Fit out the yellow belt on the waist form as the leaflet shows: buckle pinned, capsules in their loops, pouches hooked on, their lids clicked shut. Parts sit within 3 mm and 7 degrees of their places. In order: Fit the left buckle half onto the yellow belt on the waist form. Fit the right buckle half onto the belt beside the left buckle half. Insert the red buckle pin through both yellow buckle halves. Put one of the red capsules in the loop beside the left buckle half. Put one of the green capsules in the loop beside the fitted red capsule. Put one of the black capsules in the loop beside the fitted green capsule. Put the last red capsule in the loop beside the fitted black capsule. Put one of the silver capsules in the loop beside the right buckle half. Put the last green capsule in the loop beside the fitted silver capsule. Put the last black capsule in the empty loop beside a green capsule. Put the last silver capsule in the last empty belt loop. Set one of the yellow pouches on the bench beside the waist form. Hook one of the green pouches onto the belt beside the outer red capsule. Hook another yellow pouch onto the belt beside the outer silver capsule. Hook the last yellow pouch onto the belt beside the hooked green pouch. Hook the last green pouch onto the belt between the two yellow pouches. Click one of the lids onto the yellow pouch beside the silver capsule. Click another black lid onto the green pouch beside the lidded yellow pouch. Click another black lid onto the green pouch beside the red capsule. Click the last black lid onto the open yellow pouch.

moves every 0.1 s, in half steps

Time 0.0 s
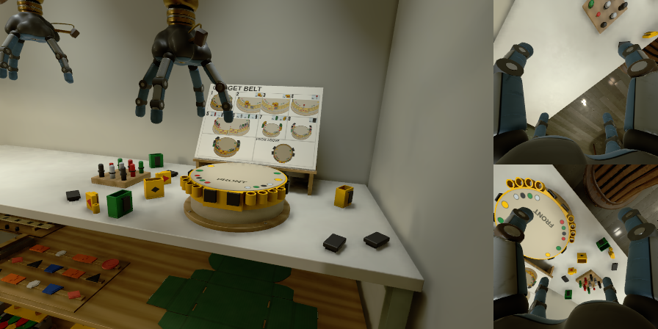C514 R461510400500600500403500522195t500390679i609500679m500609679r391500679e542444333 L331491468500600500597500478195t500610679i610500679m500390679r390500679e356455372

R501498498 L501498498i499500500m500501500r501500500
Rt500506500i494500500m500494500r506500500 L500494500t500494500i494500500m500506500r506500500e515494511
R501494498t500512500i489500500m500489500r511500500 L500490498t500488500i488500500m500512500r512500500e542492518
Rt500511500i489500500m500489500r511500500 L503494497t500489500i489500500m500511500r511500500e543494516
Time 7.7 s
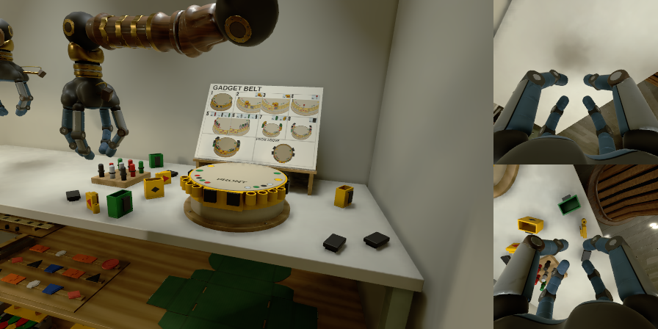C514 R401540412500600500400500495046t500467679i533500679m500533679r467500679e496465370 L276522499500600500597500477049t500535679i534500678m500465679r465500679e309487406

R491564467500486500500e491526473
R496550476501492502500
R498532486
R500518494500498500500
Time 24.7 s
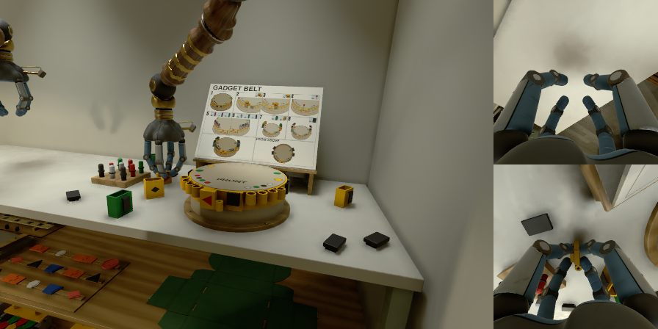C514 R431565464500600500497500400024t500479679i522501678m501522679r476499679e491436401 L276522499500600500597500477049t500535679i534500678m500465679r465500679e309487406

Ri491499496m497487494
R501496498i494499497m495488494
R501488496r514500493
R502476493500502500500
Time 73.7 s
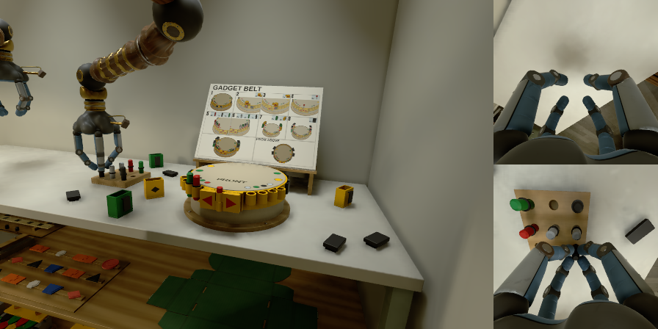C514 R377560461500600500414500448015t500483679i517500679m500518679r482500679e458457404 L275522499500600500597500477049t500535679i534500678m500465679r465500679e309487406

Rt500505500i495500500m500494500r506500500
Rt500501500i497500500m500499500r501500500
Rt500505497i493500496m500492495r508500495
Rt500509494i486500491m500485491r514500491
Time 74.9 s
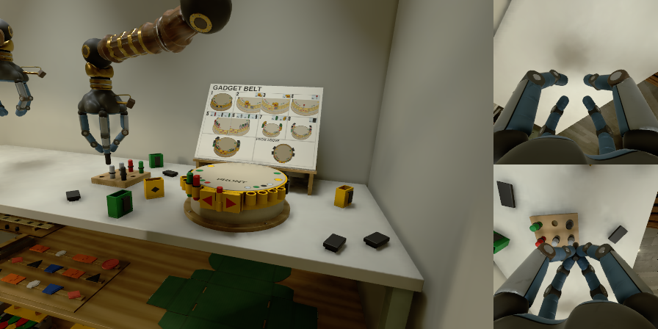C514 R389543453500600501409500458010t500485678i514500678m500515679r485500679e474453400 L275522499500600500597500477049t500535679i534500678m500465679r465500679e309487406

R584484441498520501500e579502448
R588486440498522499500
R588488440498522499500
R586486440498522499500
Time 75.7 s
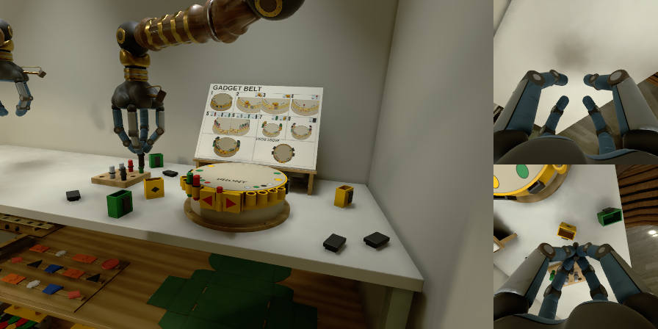C514 R427537427500600501400500490010t500485678i514500678m500515679r485500679e508454368 L276522499500600500597500477049t500535679i534500678m500465679r465500679e309487406

R586486440498522501500
R586486440498522499500
R586486440498522499500
R584488443498522499500
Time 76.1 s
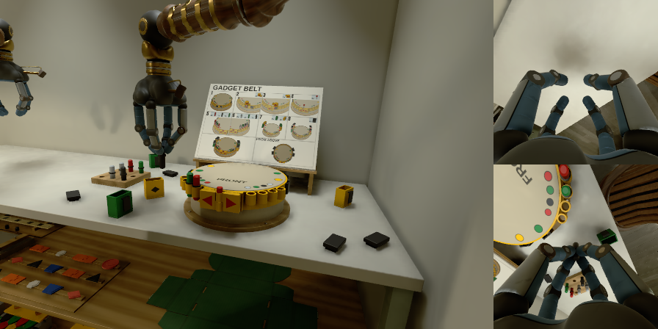C514 R446534415500600501400500507010t500485678i514500678m500515679r485500679e520449347 L276522498500600500597500477049t500535679i534500678m500465679r465500679e309487406

R580490444498522499500
R574494450499520498500
R556502461500514500500
R536508472498510501500
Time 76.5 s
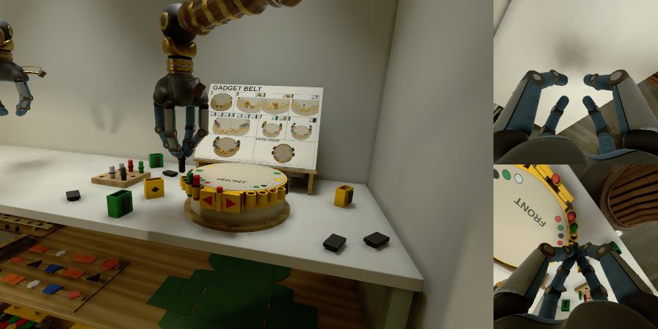C514 R460534405500600501402499520010t500485678i514500678m500515679r485500679e527445328 L276522498500600500597500477049t500535679i534500678m500465679r465500679e309486406

R519510485
R507510494
R499506498499500498500
R498500499
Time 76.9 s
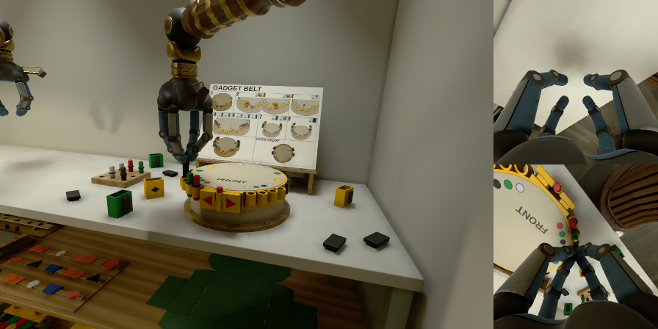C514 R462536404500600500402500522010t500485678i514500678m500515679r485500679e527445325 L276522499500600500597500477049t500535679i534500678m500465679r465500679e309486406

hold
hold
R499498498
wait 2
Ri484499490
R496498499
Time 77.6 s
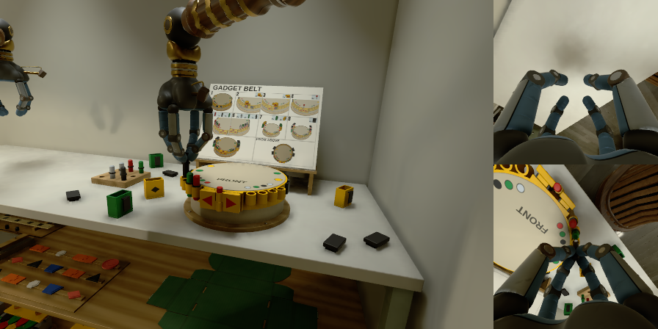C514 R462536404500600500402500522010t500485678i514500678m500515679r485500679e527445325 L276522499500600500597500477049t500535679i534500678m500465679r465500679e309486406

hold
R496500499
hold
hold
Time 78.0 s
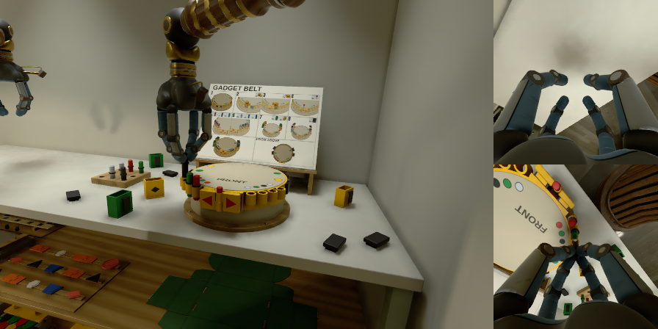C514 R461536404500600500402500522010t500485678i515500678m500515679r485500679e527445326 L276522499500600500597500477049t500535679i534500678m500465679r465500679e309486406

R499498498
R499500498
R500502500501500502500
R500508500
R502514499501500502500
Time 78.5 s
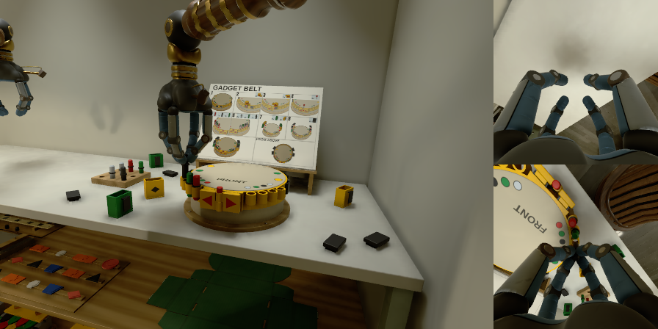C514 R461537405499600500402499522010t500485678i515500678m500515679r485500679e527446325 L276522499500600500597500477049t500535679i534500678m500465679r465500679e309486406

R501520498
R499522498
R498524499t500506497i492500496m500491495r509501495
R498528499t500499500i500500501m500499500r501500500
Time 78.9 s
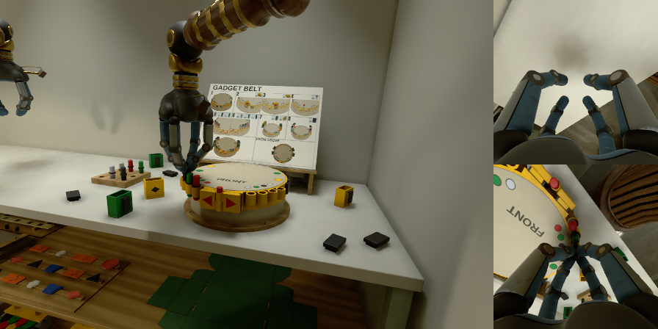C514 R462543404499600500402499522011t500485679i515500679m500516679r484500679e526447325 L276522498500600500597500477049t500535679i534500678m500465679r465500679e309486406

R498524499i501500500m500501500r499500500
R498516499t500499500i501500500m500501500r499500500
R499508498t500498499i502500499m500502499r498500499
Rt500498499i502500499m500502499r497500499
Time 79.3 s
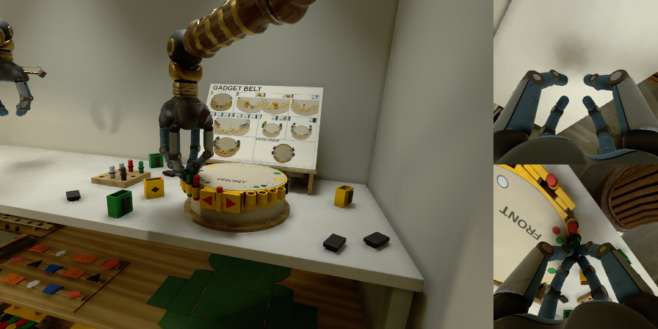C514 R462546405499600500402499522015t500482678i517500679m500518679r482500679e525449325 L276522499500600500597500477049t500535679i534500678m500465679r465500679e309486406

Rt500495500i505500500m500505500r496500500
Rm500504500
hold
R498494499r499500500
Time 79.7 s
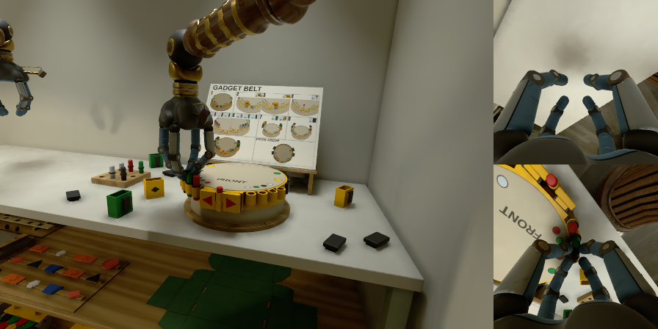C514 R462546405499600500402499522024t500478679i522500679m500522679r479500679e525449325 L276522499500600500597500477049t500535679i534500678m500465679r465500679e309486406

R496486501
R491478513500504500500
R481472530500508500500
R470472551500514500500
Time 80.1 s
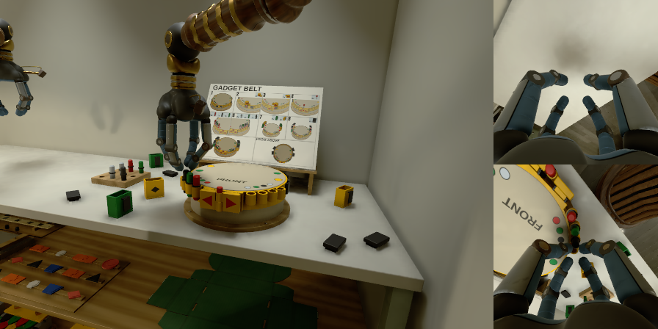C514 R459541409499600500403499526024t500478679i522500679m500522679r478500679e524449328 L276522498500600500597500477049t500535679i534500678m500465679r465500679e309486406

R459478571500520500500
R450484584500522500500
R449488588500522500500
R446490586501524498500
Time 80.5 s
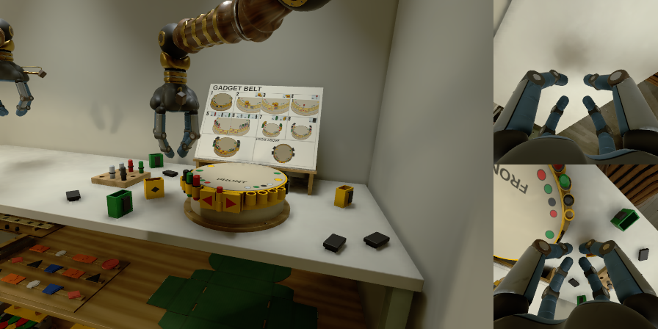C514 R450538426498600499408499540024t500478679i522500679m500522679r478500679e516456345 L276522499500600500597500477049t500535679i534500678m500465679r465500679e309486406

R441492584501524498500
R436496579502524499500
R431502574504524499500
R425506569504522499500
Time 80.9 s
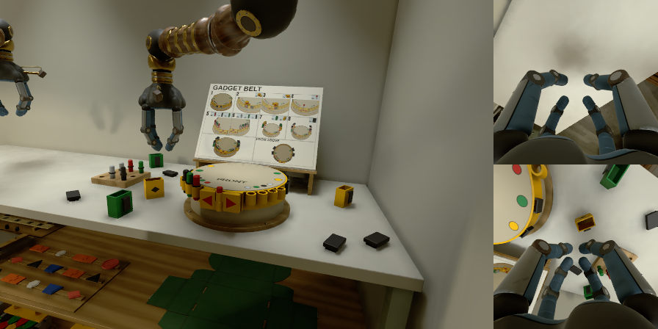C514 R434538446499600499419500558024t500478679i522500679m500522679r478500679e503462364 L276522499500600500597500477049t500535679i534500678m500465679r465500679e309487406

R422508566502522499500
R420510564502524499500e427508577
R418510565504524499500e427502575
R420510566504524499500e424500572
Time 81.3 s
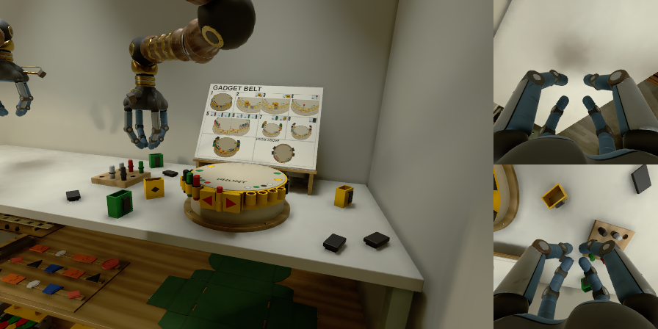C514 R416540461500600499431501572024t500478679i522500679m500522679r478500679e487464381 L276522499500600500597500477049t500535679i534500678m500465679r465500679e309487406

R422510564504524499500e421496568
R424510563504522501500e419492563
R427510561504522501500e420488558
R439514551504518501500
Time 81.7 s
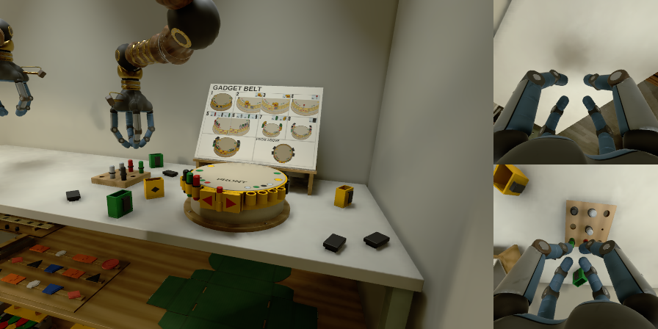C514 R401543474500600499443501582024t500478679i522500679m500522679r478500679e469462395 L275522499500600500597500477049t500535679i534500678m500465679r465500679e309487406

R458520536504512501500
R476520521502508501500
R492514508
R501508502
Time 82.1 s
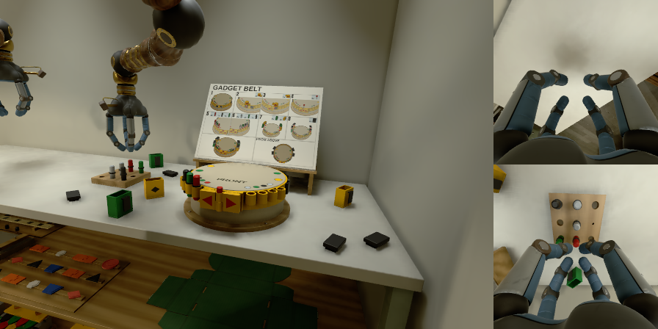C514 R394547480500600499449501586024t500478679i522500679m500522679r478500679e460462400 L275522499500600500597500477049t500535679i534500678m500465679r465500679e309487406

hold
R503498497502500499500
hold
hold
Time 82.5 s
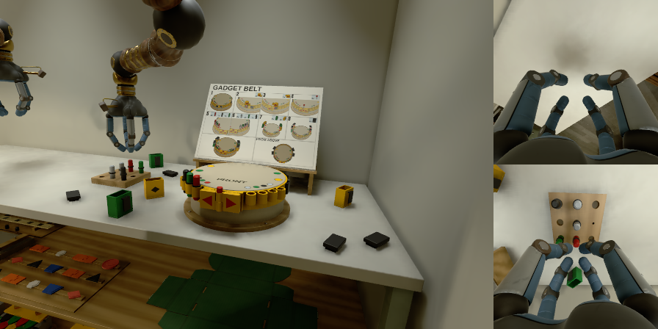C514 R394548480500600500449500586024t500478679i522500679m500522679r478500679e460462400 L275522499500600500597500477049t500535679i534500678m500465679r465500679e309487406

hold
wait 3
R505498497
hold
hold
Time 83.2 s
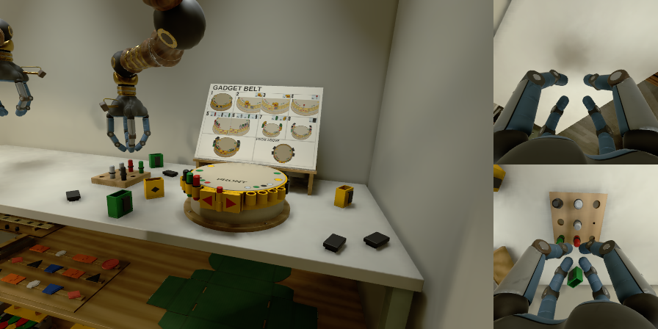C514 R394548480500600500449500586024t500478679i522500679m500522679r478500679e460462399 L275522499500600500597500477049t500535679i534500678m500465679r465500679e309487406

hold
R501504498
R501512496
R499522496
R499528498
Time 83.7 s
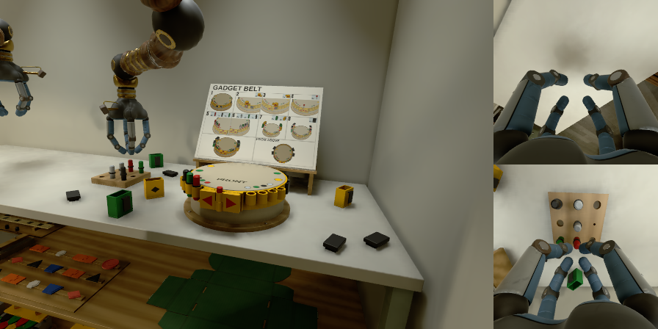C514 R394551480500600500449500586024t500478679i522500679m500522679r478500679e459463399 L275522499500600500597500477049t500535679i534500678m500465679r465500679e309487406

R501532498
R501532496
R501528496
R501522498t500503500i497500500m500497500r503500500
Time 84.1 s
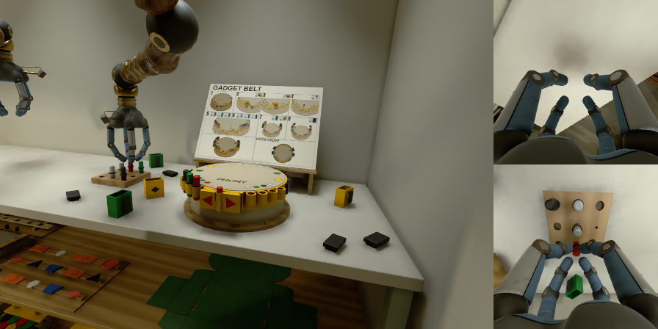C514 R394558480500600499449500586024t500478679i522500679m500522679r478500679e457465398 L275522499500600500597500477049t500535679i534500678m500465679r465500679e309487406

R501514498t500505500i495500500m500495500r505500500
R501508498t500505500i495500500r505500500
Rt500505500i494500500m500495500r505500500
Rt500505500i494500500m500495500r505500500
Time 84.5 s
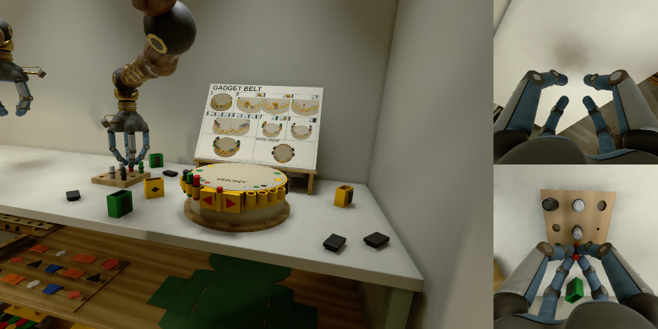C514 R394560480500600500449500586014t500483679i517500679m500517679r483500679e456466398 L275522499500600500597500477049t500535679i534500678m500465679r465500679e309487406

Rt500501499i498500499m500499499r501500499
Rt500504497i492500495m500492495r508500495
Rt500509494i486500491m500486491r514500491
R501488498t500512493i482500489m500482490r518500489e502492508
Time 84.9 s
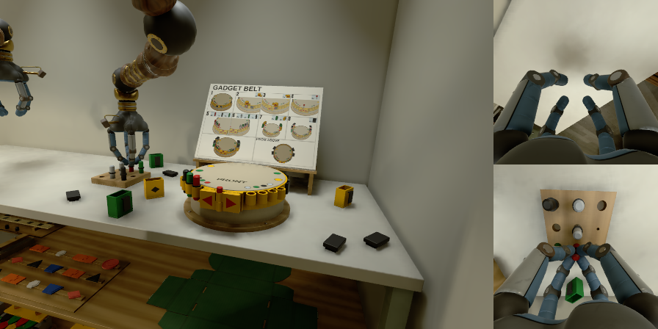C514 R394560480500600500449500586011t500485678i515500679m500516678r485500678e456466398 L275522499500600500597500477049t500535679i534500678m500465679r465500679e309487406

R501472496e508488508
R506452492m500484491e518488506
R512440484500498500500e529488499
R527440470500494500500e544492486
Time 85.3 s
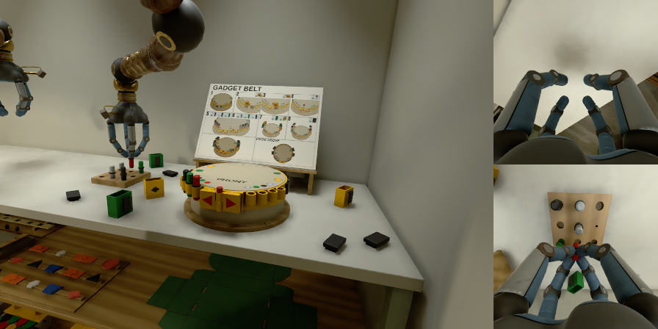C514 R395551478500600501448500585010t500485678i515500678m500515678r485500678e461464398 L275522499500600500597500477049t500535679i534500678m500465679r465500679e309487406

R542448456500488500500
R558464439498484501500
R569478426498482501500
R572484421498480501500e575508439
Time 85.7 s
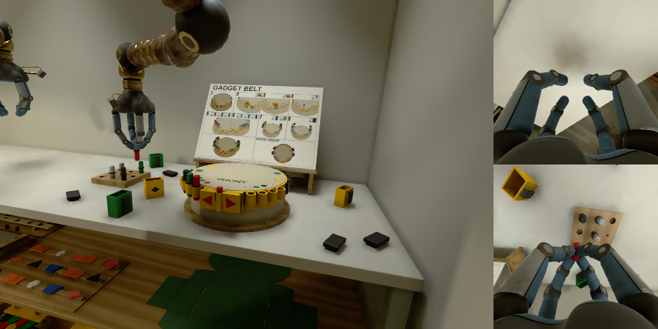C514 R407543466500600501439499579010t500485678i515500678m500515678r485499678e477466387 L276522499500600500597500477049t500535679i534500678m500465679r465500679e309487406

R574484421498480499500e573502439
R576484420498480499500e570498436
R574486421496480499500e569494432
R574484421496480499500e567490433
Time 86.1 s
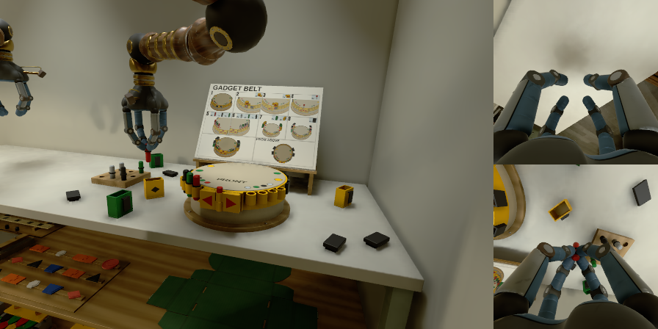C514 R423539449500600502427499569010t500485678i515500678m500515678r485499678e494466371 L276522499500600500597500477049t500535679i534500678m500465679r465500679e309486406

R574484419496480499500e565484431
R574486421498480499500e564478427
R574486421498480501500i483498490m501484491r517502491e563472426
R574486421496480501500
